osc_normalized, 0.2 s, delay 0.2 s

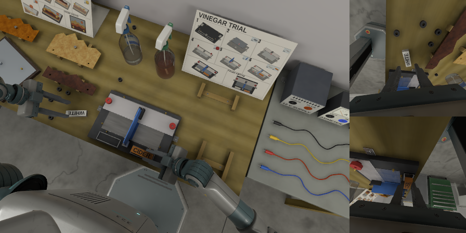R 290 14 57, 0 77 -64, -100 0 0, 24. L 332 401 78, 19 -46 -87, 93 38 1, 48. Base. Camera 236 -123 974, 25 11 -96, 38 -92 0

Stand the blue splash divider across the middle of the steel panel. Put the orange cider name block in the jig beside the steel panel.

[0.004, 0.000, -0.001, 0.000, 0.000, 0.000, 1.00, 0.002, 0.001, -0.006, 0.000, 0.000, 0.000, 0.25, 0.000, 0.000, 0.000]
